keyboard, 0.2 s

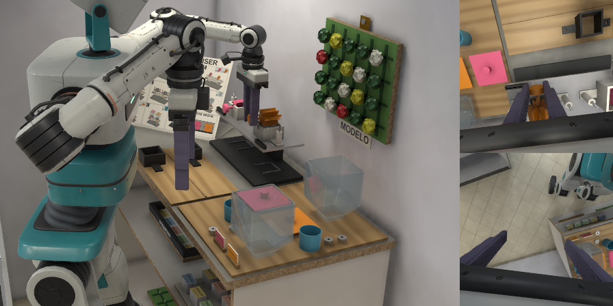R -75 527 1127, 0 100 0, 2 0 100, 128. L 78 711 1874, 0 100 0, -40 0 92, 30. Base. Camera 908, 1 40 92, 100 -2 0

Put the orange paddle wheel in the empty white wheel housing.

L> f11 x30
